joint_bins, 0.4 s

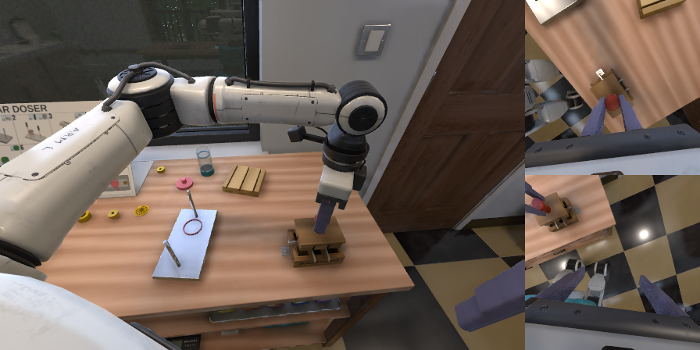R joints -17 135 40 130 -47 74 -123, 305 -215 232, 0 0 -100, 0 -100 0, 128. L joints 96 17 -92 90 96 -90 166, 455 29 123, 0 0 -100, 100 5 0, 32. Torso joints 322. Base. Head 24 41. Camera 147 35 499, 69 31 -66, 41 -91 0

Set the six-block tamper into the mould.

128 128 128 128 128 128 128 255 124 128 126 129 125 131 128 0 128 128 128 128 128 128
